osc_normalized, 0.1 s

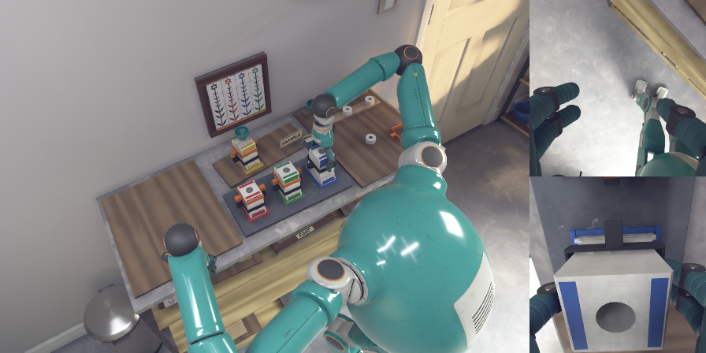R 393 -179 97, 0 0 -100, 93 -38 0, 76, tips 0 -48 145, 12 45 147, -12 45 146. L 338 416 181, 0 0 -100, 28 -96 0, 70, tips 0 45 145, 12 -43 147, -12 -43 147. Base. Camera -110 589 1117, 46 -45 -77, -76 -64 -8

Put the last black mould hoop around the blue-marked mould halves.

[-0.001, 0.000, -0.036, 0.000, 0.000, 0.000, 0.02, 0.000, 0.000, 0.000, 0.000, 0.000, 0.000, 0.000, 0.000, 0.000, 0.000, 0.000, 0.000, 0.000, 0.000, 0.000, -0.12, 0.000, 0.000, 0.000, 0.000, 0.000, 0.000, 0.000, 0.000, 0.000, 0.000, 0.000, 0.000]
